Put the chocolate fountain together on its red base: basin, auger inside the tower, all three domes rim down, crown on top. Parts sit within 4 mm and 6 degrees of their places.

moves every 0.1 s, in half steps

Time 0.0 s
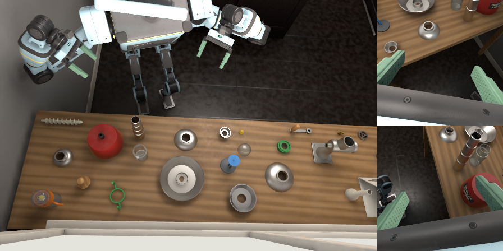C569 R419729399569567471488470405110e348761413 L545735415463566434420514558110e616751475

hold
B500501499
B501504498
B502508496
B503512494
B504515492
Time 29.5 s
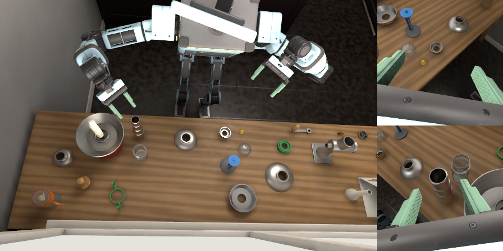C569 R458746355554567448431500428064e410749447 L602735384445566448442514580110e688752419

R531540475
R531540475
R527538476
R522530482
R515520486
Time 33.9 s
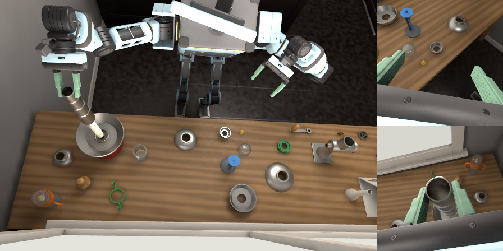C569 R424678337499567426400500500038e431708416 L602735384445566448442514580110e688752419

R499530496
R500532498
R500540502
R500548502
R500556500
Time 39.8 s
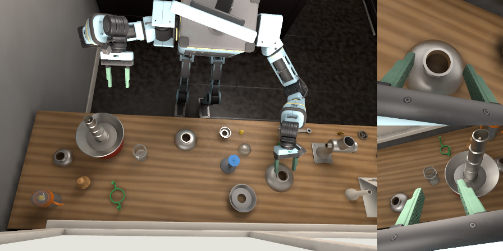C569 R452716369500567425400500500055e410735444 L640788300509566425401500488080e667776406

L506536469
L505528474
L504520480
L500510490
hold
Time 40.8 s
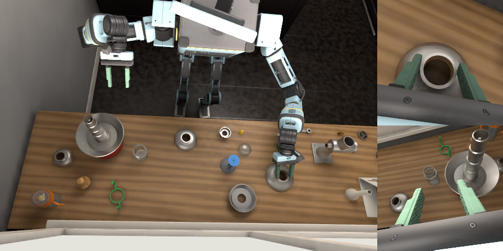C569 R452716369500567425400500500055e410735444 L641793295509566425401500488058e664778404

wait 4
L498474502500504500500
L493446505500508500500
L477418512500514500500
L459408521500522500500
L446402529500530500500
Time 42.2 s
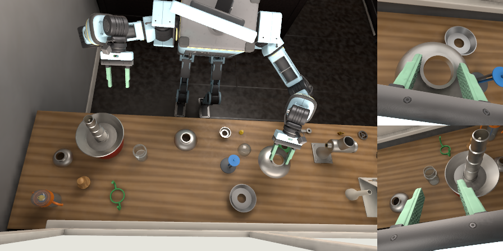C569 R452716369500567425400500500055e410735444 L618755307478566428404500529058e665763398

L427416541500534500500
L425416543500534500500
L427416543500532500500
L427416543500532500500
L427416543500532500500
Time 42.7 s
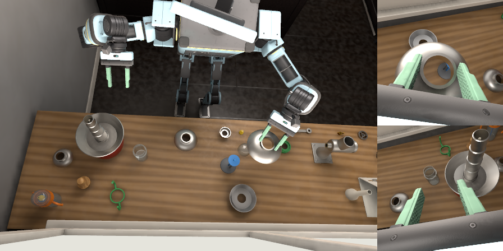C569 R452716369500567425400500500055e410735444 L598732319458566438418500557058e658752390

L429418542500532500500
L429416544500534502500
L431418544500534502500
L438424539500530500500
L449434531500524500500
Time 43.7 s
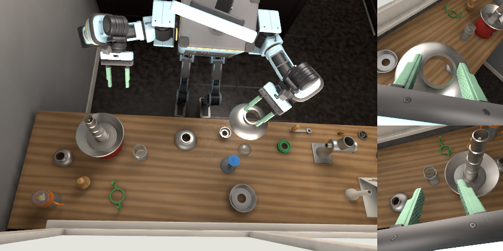C569 R452716369500567425400500500055e410735444 L574703333437566459446500584058e642731381

hold
B500500499
B503500492
B509500480
B516499465
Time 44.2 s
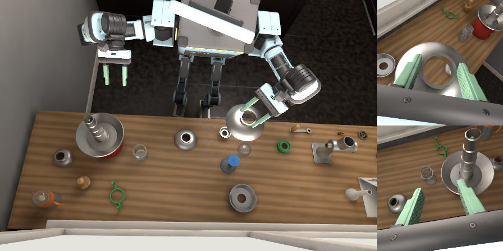C569 R447715371497567425400500504055e409735446 L568703331436566462449500586058e639731378

B522498451
B526498440
B529498432
B531497427
B532497426
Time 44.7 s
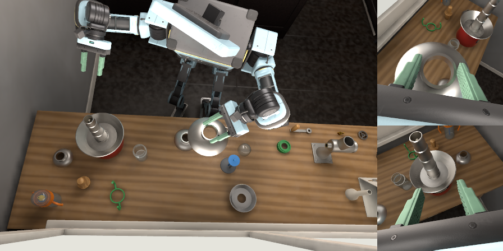C569 R421716385479567428404500528055e402735466 L529703317428566478471500596058e611731348

R498502500 B531497428
B529497433
B525498442
B521499453
B515499464
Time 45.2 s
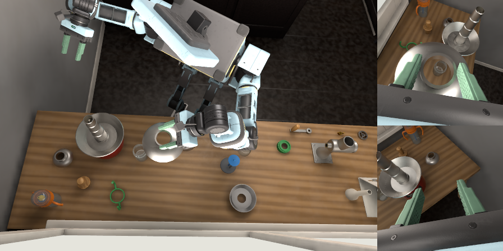C569 R400716402464567435412500548055e400735487 L491703313425566494492500600058e576731324

L502498500500500502500 B509499480
hold
hold
hold
hold
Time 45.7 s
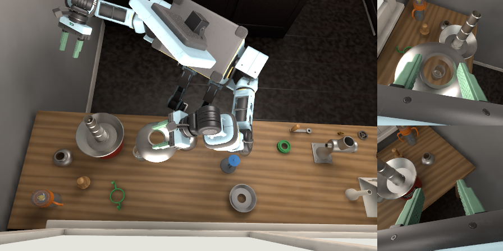C569 R399716405463567435413500550055e400735490 L487703313425566496494500600058e570731321

hold
L476502510
L452504520
L423504532
L403504539500498500500
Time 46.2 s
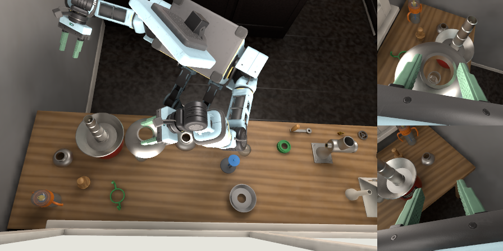C569 R399716404463567436413500550055e400735490 L475704318425566496494500600058e564730323

L394502543
L392500543500498500500
L392498543
L394500543
L394502543502500500500
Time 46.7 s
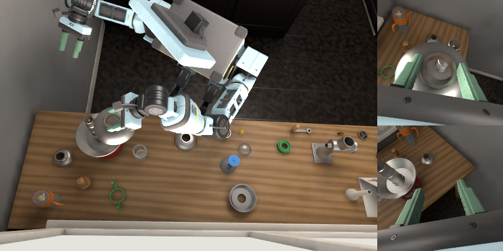C569 R398716405463567436413500550055e400735490 L446704329425566495493499600058e544722333

L394504543
L399514542500498500500
L408528538
L436542525
L465550512
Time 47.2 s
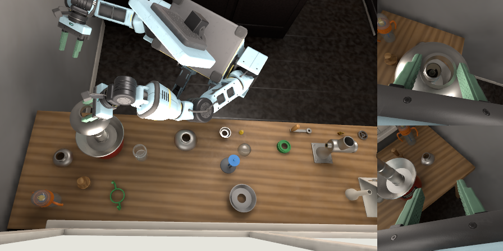C569 R398716405463567436413500550055e400735490 L424711339426567495492499600058e528718347

L486550501
L496540499
L500524500
hold
hold
hold
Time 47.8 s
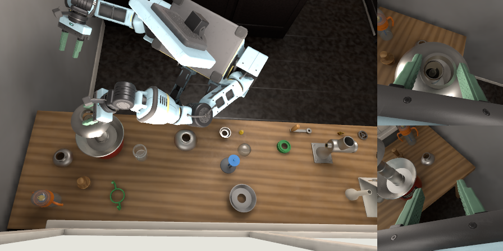C569 R398716405463567435413500550055e400735490 L423719339425566495493499600058e528724345

hold
L495504495
L492512490
L493524493
L497536495500498498500
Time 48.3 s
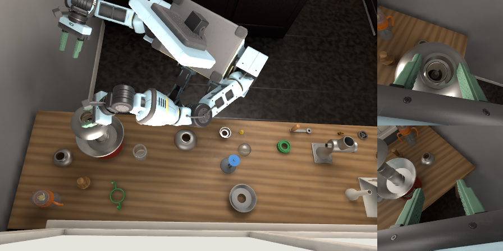C569 R398716405463567436413500550055e400735490 L421722338426567495492499600058e528725345

L500550498
L500562500500500500500
L500566498
L500564498
L500564500
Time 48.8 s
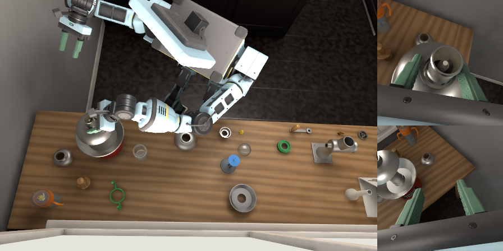C569 R398716405463567436413500550055e400735490 L422739337426567495492499600058e530736342

L500564500
L500560500
L500552500
L500536500
L500526498
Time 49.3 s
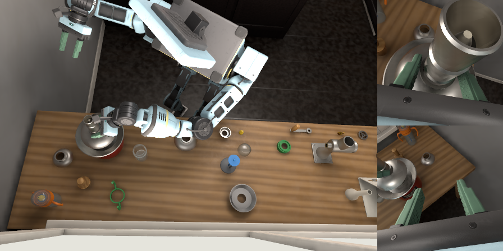C569 R398716405463567436413500550055e400735490 L422752338426567495492499600058e532746340

L500516500
L500516500
hold
hold
hold
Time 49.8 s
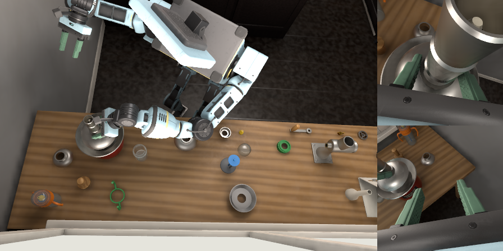C569 R398716405463567435413500550055e400735490 L422755338426567495492499600058e533748340

L500500500500500500517
hold
hold
hold
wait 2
R520512490500494500500 L516482499
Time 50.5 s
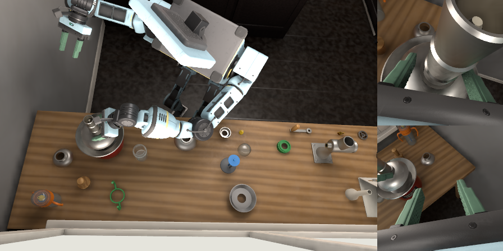C569 R399716404463567435413500550055e400735490 L422755338426567495492499600075e533748340

R545524478500486500504 L537464499500498500500
R570538464502476498500 L562450495500496498500
R585546457504468499500 L581448491501494494500
R595552450504464499500 L593452479501492492500
R595552450502462498505 L598462467502490490500
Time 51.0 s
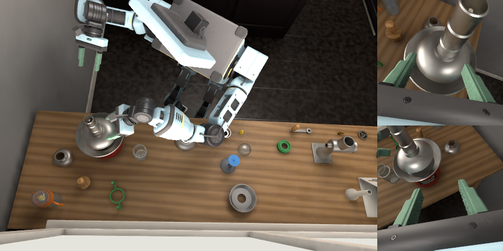C569 R419727394481568430403500526064e398738485 L441742334429570491487499599075e543744331

R597554451504462499500 L601474460502488488500
R597554451504460499503e494522442 L604482454503488486500
R593550450502460498500e496524442 L601488450503490486500
R592552452502460498500e500530435 L601492448503490486500
R592550454502462500500e503532427 L599498447502490488500
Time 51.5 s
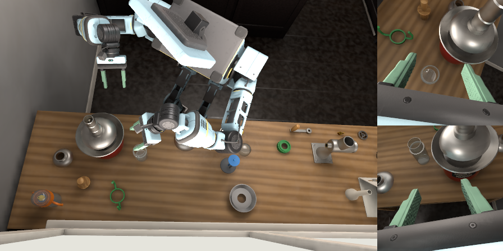C569 R445741381507571430401500489067e397745469 L468738322438577486477499597075e561742323

R594550454502462500505e508532422 L598498445502490488500
R596552455500462500500 L598502443502490490500
R596552457500464500503 L596506445501490492500
R597550459500468500500 L596512445501490494500
R597548459500472500500 L596516443501490496500
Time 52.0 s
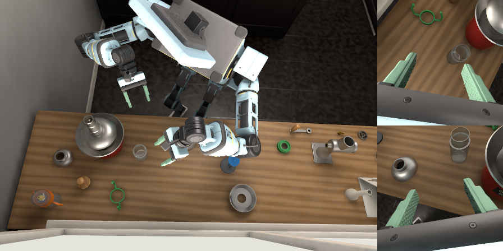C569 R471755369529571436409500458075e401754447 L494740306445582481467500595075e581743319

R599548461500476498500 L592524442500490502500
R596546463500480498500 L588530443499490506500
R596546465500484500500 L586536445496488509500
R598546465500488500500e553526424 L586542445494488511500
R600548466500488500500e556524429 L586546445494486513500
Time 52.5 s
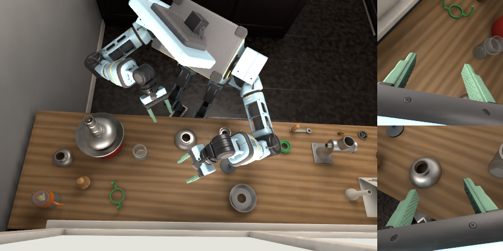C569 R497768359540571442417500444075e413763426 L518749291442577473458500591075e607751322

R594548467500488500500e558524438 L583544446494486513500
R581548470500486500500 L583544448494486513500
R568544472500484500500 L585540449494486513500
R544536480502486500500 L577532455494488511500e583494546
R525524486500490500500 L568522462495490507500
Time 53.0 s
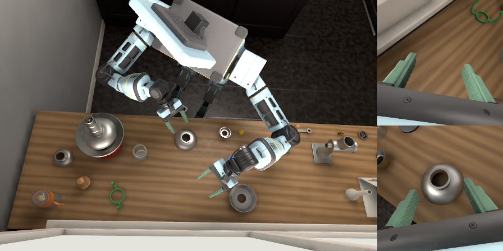C569 R515779352546572448425500434075e426770413 L540759278438568462447499585075e632755333

R509512494500494500500 L550514473497494504500
L532506482498496502500
L516502491
hold
hold
hold
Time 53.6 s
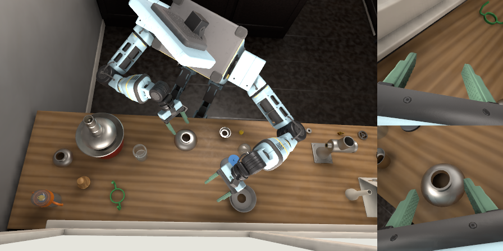C569 R516780351547572449426500432075e427770413 L546760275438567459445500584075e638753337

R508514491
R518528481
R525538476
R525540474
R525540476
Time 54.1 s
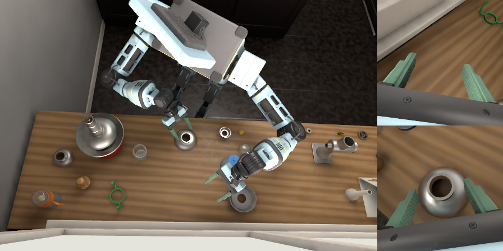C569 R521788346547572449426500432075e431774411 L546761275438567459445500584075e638753337

R522538478
R517530483
R512522488
R505510493
hold
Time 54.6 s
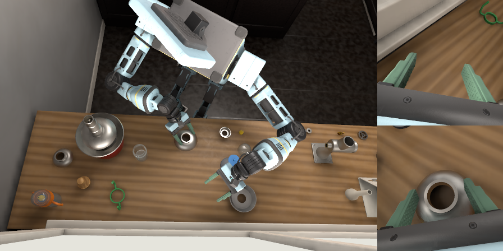C569 R525794342547572449426500432075e436778410 L546761275438567459445500584075e638753337

hold
R500500500500500500464
hold
hold
hold
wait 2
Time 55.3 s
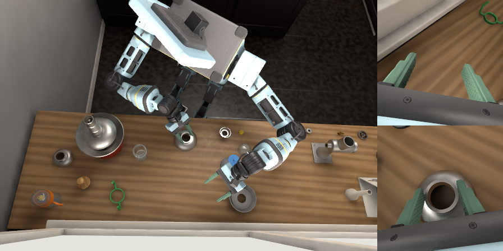C569 R525794342547572449426500432053e436778410 L546761275438567459445500584075e638753337

R496476501500502500500
R490450500500504500500
R476426498500506500500 L500500500
R460412497500510500500e476446489
R444406496500512500500
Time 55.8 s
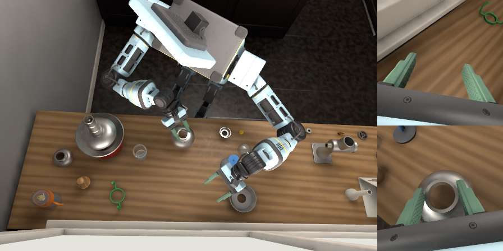C569 R518778342544572446422500437053e433770408 L546761275438567459445500584075e638753337

R436406496500512500500
R432412495500512500500
R430416495500514502500
R426416494500514500500
R426416494500514500500
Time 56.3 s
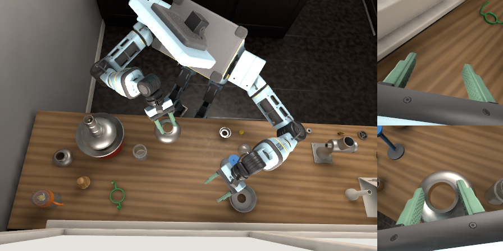C569 R499754341537572441415500447053e424756409 L546761275438567459445500584075e638753337

R426416494500512500500
R426416494500512500500
R424416494500514500500
R424418494500514500500
R422420494500514500500
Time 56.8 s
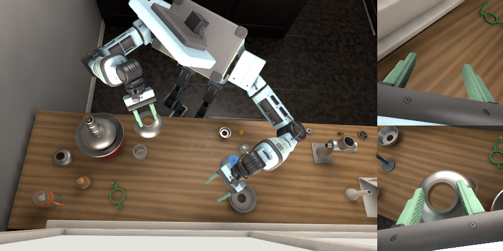C569 R479732339530572438409500457053e418742414 L546761275438567459445500584075e638753337

R418424493500514502500
R414428494498514502500
R412434494498516500500
R403440494500518500500
R399446494500520500500
